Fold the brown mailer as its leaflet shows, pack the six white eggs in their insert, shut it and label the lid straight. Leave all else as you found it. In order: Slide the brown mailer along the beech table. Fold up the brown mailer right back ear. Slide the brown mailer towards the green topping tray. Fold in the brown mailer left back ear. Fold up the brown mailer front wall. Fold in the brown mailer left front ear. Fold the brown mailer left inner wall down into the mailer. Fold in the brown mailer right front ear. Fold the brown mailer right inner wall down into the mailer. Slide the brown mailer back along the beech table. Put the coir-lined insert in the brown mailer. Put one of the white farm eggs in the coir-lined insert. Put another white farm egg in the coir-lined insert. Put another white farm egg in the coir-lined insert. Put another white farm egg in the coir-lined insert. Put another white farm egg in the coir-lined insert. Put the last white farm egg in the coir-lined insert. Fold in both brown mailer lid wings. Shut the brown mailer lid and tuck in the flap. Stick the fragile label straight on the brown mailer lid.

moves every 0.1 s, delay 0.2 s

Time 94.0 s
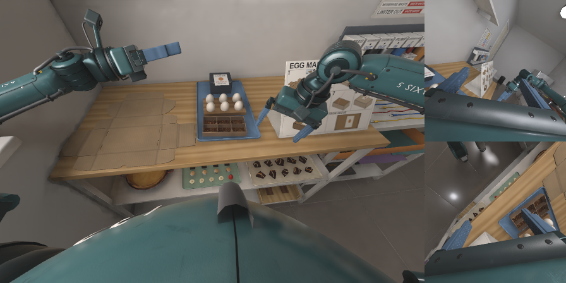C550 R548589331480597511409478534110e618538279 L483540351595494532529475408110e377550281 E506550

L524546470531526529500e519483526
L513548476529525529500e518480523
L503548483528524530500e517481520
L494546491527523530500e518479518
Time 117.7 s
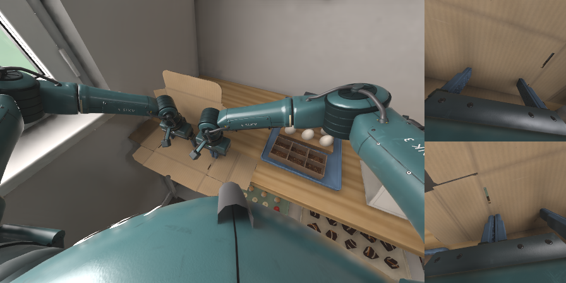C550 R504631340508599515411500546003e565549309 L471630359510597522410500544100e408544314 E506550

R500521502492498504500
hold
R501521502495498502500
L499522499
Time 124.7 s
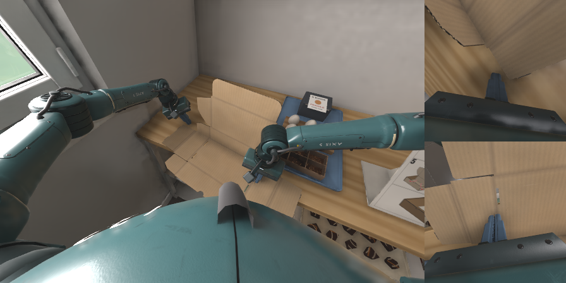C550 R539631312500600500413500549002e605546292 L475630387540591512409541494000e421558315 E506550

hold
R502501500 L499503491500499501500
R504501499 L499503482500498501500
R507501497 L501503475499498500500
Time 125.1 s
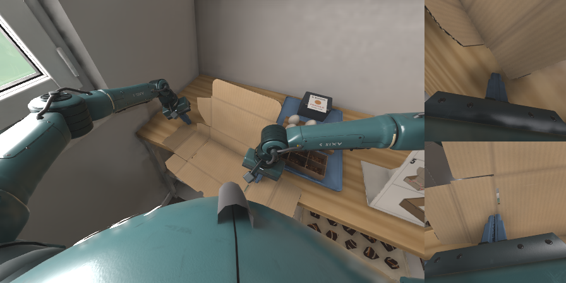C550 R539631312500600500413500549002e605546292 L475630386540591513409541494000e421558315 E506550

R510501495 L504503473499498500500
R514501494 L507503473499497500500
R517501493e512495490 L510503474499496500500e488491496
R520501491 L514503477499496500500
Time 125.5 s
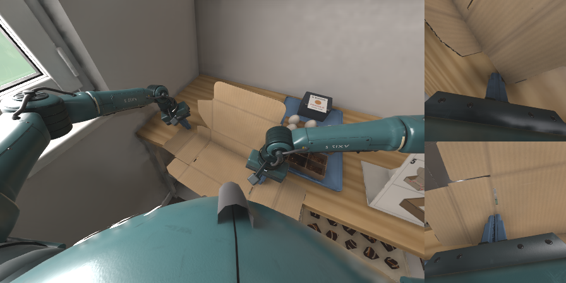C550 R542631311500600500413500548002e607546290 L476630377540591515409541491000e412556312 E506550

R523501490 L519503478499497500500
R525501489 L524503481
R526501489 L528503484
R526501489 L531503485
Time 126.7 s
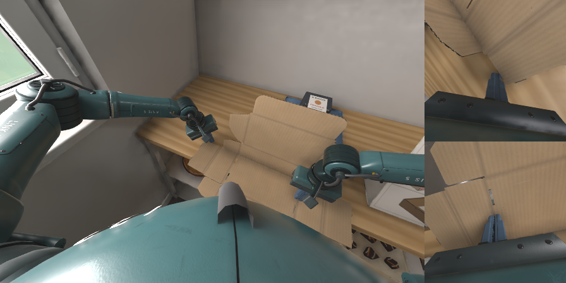C550 R573631296500600500413500548002e629543261 L503630358538591517410541486000e420552316 E506550

hold
hold
hold
R500501501e497497506 L503503499
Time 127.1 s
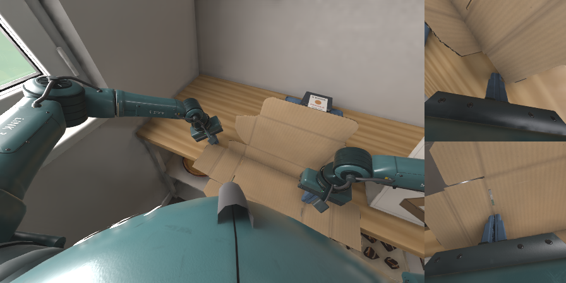C550 R576631295500600500413500549002e631542255 L507630356538591517410540486000e423551317 E506550

R499501503e498496506 L501503500499500499500 B499499498
R497501506500499500500e496499509 L498503501499499499500 B498499496
R495501508500498500500e496501510 L494503503500498500500 B497498493
R493501510500498500500 L491503504500498500500 B496497491
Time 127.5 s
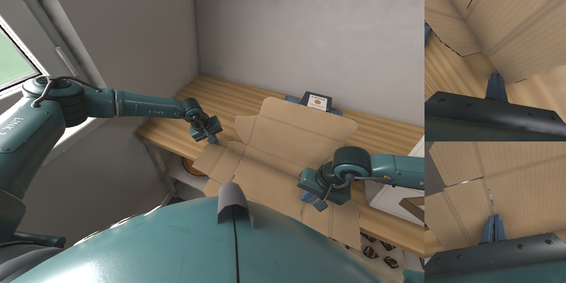C550 R576631295500600500413500549002e631541257 L506630356538591517410541485000e423551317 E506550

R491501512500498500500 L487503505500498499500 B495496489
R489501514500497500500 L485503506500497499500 B494495486
R487501516500497500500 L482503507500497500500 B493495484
R486501517500497500500 L481503508499497500500 B492494483
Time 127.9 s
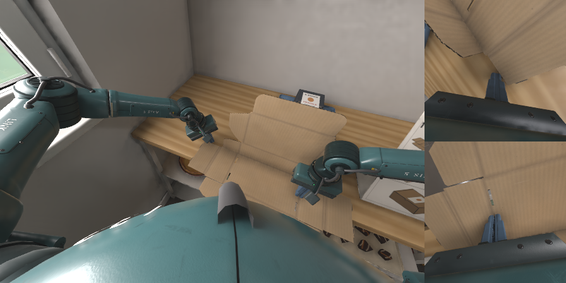C550 R572631300500600500411500546002e628542263 L501630359538591518410541482000e419550316 E506550

R485501518500496500500 L479503508499496499500 B491494482
R483501519500496500500 L476503508500496499500 B491493480
R481501520500496500500 L474503508500496500500 B491493478
R480501521500496500500 L473503508500495500500 B490493478
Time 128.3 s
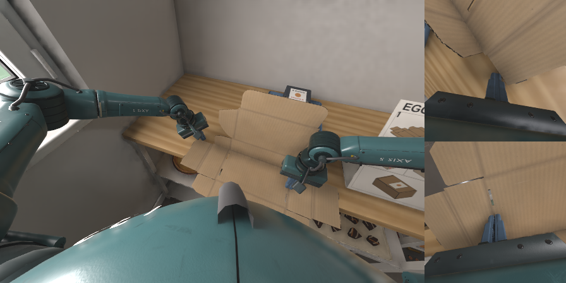C550 R566631307500600500409500540002e623542273 L491630362537591520412541477000e413550314 E506550

R480501521500496500500 L473503508500495499500 B489493477
R479501521500495500500 L471503508500495499500 B489492477
R478501520501495500500e479498522 L471503507500495500500 B490492477
R478501520501496500500e478499521 L471503506500495500500 B490492476
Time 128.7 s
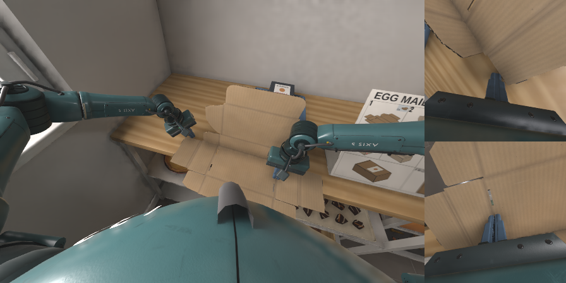C550 R557631316500600499406500534002e615543283 L479630366535591523413541471000e406550310 E506550

R478501520500496500500 L471503506499496500500 B490492477
R478501519500496500500 L472503505499496499500 B490493477
R479501518501496500500 L473503505500496499500 B490493478
R480501516501496500500 L475503504500496500500 B491493479
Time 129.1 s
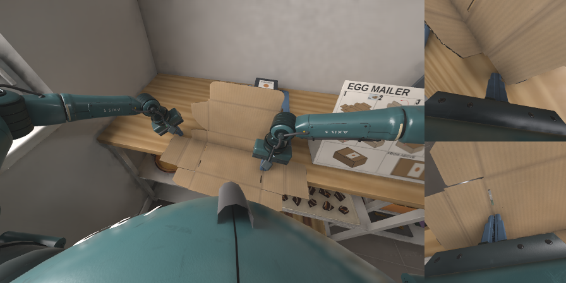C550 R547631325500600499404500528002e606543292 L466630369533591525415540466000e399550306 E506550

R481501515500496500500 L476503503500496500500 B491493481
R482501514500496500500 L478503503500496499500 B492494482
R483501512500497500500 L479503502500496499500e493498495 B493495483
R485501511500498500500 L482503502500497500500 B493495485
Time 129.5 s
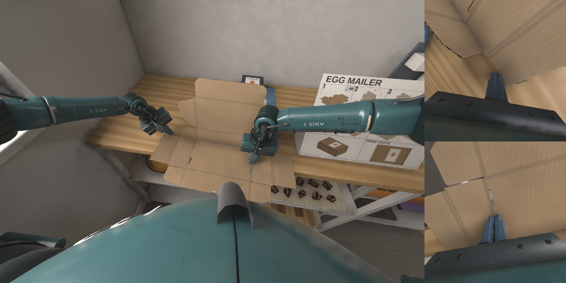C550 R538631332500600500402500521002e597545298 L455631371532591527418541461000e394550302 E506550

R488501509501498500500 L485503502500498500500 B494496488
R490501507501498500500 L488503501500498500500 B495496490
R491501506 L490503500 B497497491
R494501505500499500500 L494503500499499499500 B498498494
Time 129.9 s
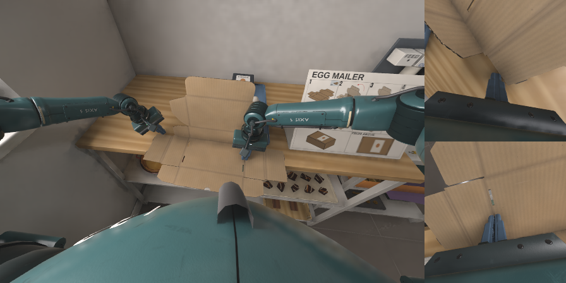C550 R532631336500600500401500517002e591546301 L447630372531591528419541457000e391548300 E506550

R497501504 L497503500499499499500 B498499496
hold
L501503500
L502503500500500500500
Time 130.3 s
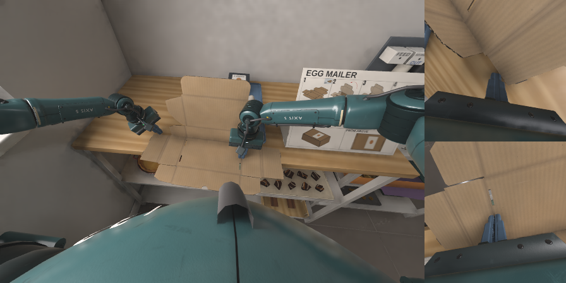C550 R529631338500600500401500516002e588546302 L444630372530591529420541456000e390548298 E506550

hold
hold
R500502500500500500500 L500500500500500500500
R500508501
R500514500
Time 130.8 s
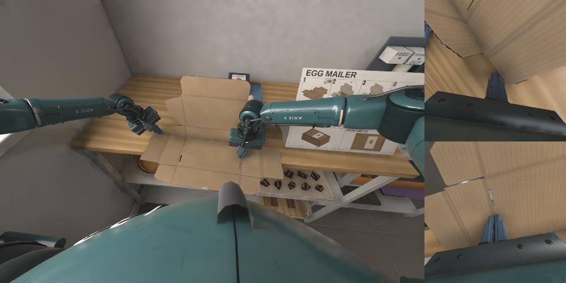C550 R529631338500600500401500516002e588547302 L444630372530591529420541456000e390548299 E506550

R501516499497500500500
R501518499495500501500
R501519498494500501500
R501519498492500501500
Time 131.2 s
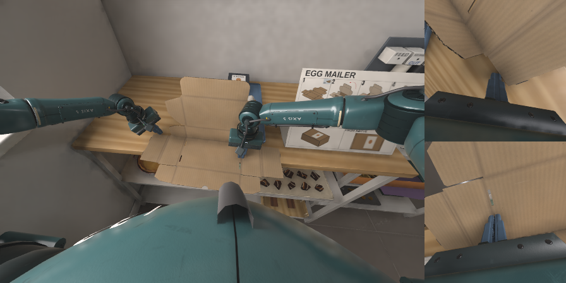C550 R529632339500600501401500516002e588547302 L444630372530591529420541456000e390549299 E506550

R501520498
hold
hold
L502492504494503492500
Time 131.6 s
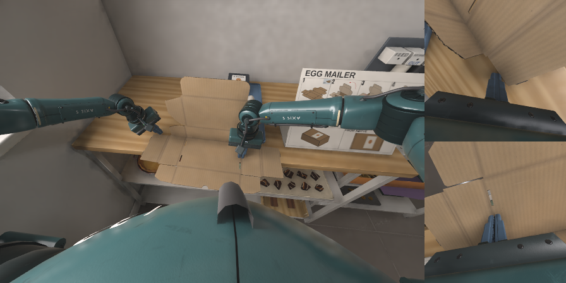C550 R529632339500600500401500516002e588547303 L444630372530591529420541456000e390549299 E506550

L506483506489506483500
L511483508488508479500
L514489508488508479500
L517493507488508479500
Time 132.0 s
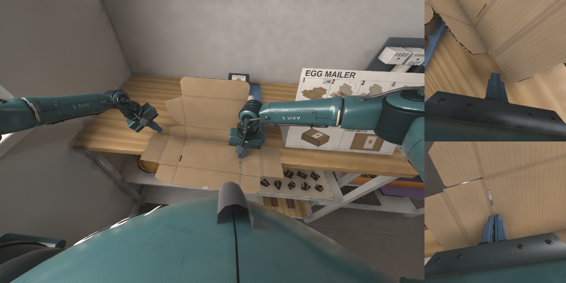C550 R529631339500600500401500516002e588547303 L445626373542588521424547456000e390550299 E506550

L521496506489508479500
L531500501489508480500
L538504497489507482500
L526505498493504489500
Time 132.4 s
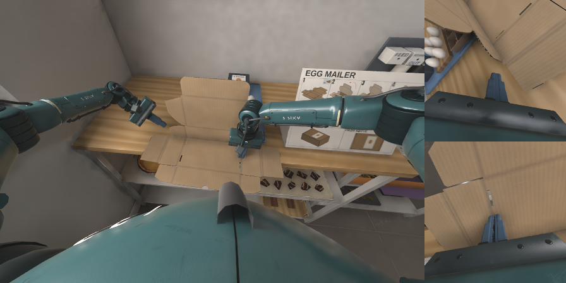C550 R529631339500600500401500516002e588547303 L452622375569572500435561455000e400559305 E506550

hold
L500502503
hold
hold
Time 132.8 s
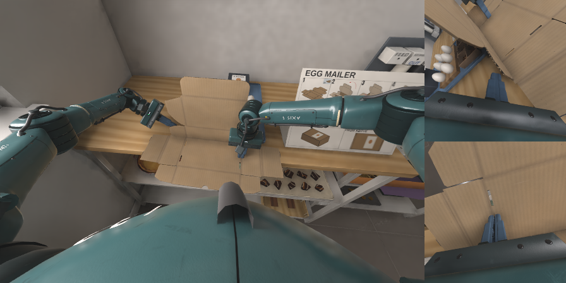C550 R529631339500600500401500516002e588547303 L462622373580559488443567452000e411565310 E506550

hold
L498503489503501499500
L497504475507502497500
L499504469513504498500
L506503471517506501500
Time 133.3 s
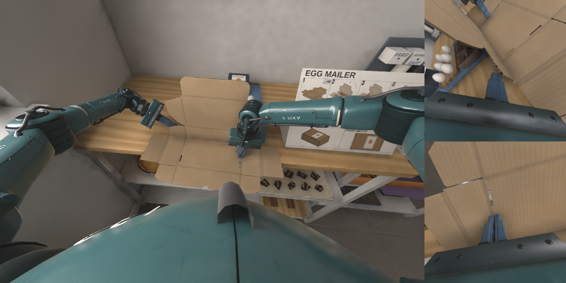C550 R529631339500600499401500516002e587547303 L462622371580559488443568454000e407565308 E506550

L512503475520507505500
L516503480522507508500e478486483
L518503486522506511500
L519502491521506513500
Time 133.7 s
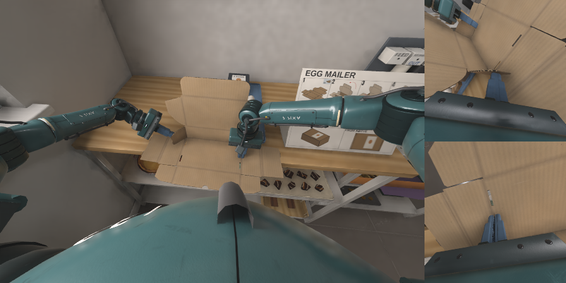C550 R529631339500600499401500516002e588547303 L464623358579561498440576477000e391563296 E506550

L520502495521506514500
L521502500521506514500
L522502504520506514500
L523501509519506513500
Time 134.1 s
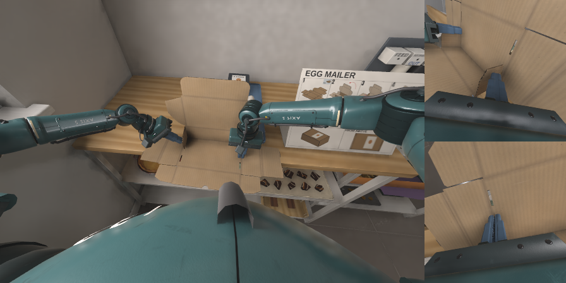C550 R529632339500600499401500516002e588548303 L472623352567573514426566508000e387556294 E506550

L523501518516506509500
L521502525511506504500
L513502519505504502500
L502502506500500500500
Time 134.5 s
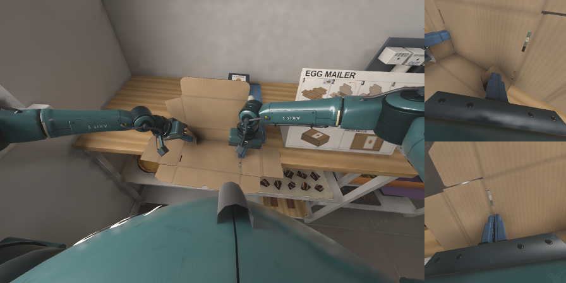C550 R529632339500600499401500516002e588548303 L482623355556577531417547531000e392553301 E506550

L483502490489495494500
L467503479479492489500
L466503484475491486500e477511474
L474502492476493485500
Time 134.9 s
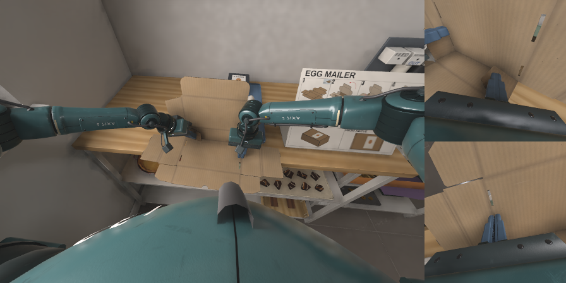C550 R529632339500600499401500516002e587548303 L482623357557577529418549531000e393553301 E506550

L482498479486499492500
L489494460498503500500
L499498450505504504500
L506502453506504504500
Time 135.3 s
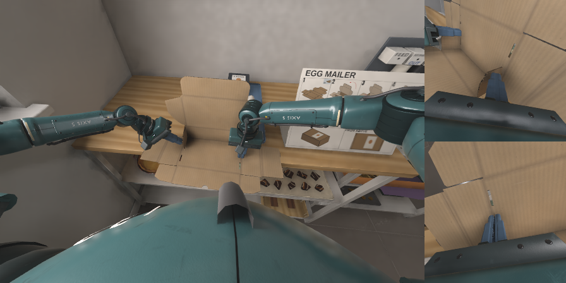C550 R529631339500600499401500516002e588547303 L470622348568572512427568506000e384556291 E506550

L507502472503503502500
hold
hold
hold
